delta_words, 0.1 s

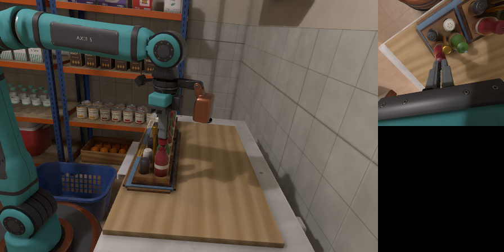R -44 287 604, 0 100 0, 29 0 96, 5. Camera 472, 4 39 92, 100 -9 0

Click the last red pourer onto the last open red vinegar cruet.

R down 6 near 1 close 5
